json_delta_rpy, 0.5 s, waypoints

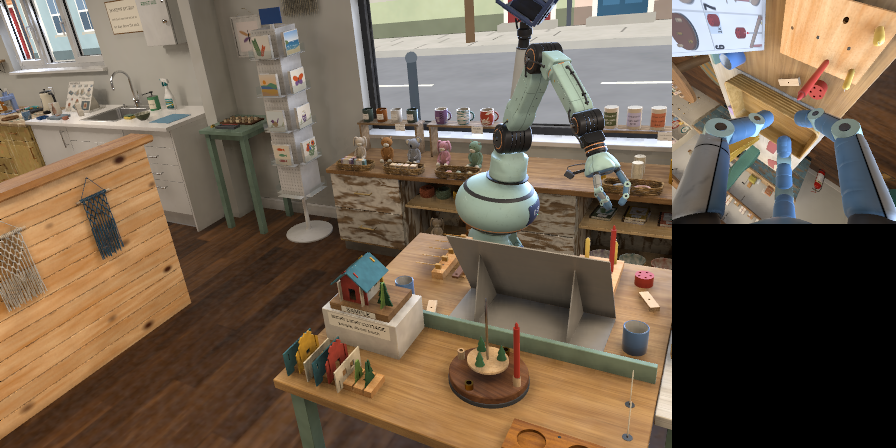R 396 -490 253, 37 -43 -82, 37 88 -30, 29, tips 0 -22 147, 19 11 146, -20 11 147. Base. Camera 555 -2120 987, -52 74 -42, 85 51 -14

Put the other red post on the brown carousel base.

{"arm": {"position": {"x": -1.6, "y": 0.8, "z": -0.2}, "rotation": {"roll": 0.3, "pitch": -0.1, "yaw": -0.2}, "thumb": {"thumb_x": 0.0, "thumb_y": -0.1, "thumb_z": 0.0}, "index": {"index_x": -0.2, "index_y": -0.4, "index_z": -0.7}, "middle": {"middle_x": 1.2, "middle_y": -1.2, "middle_z": -0.8}}, "base": {"forward": 22.4, "left": -6.1, "turn_left": -2.4}}
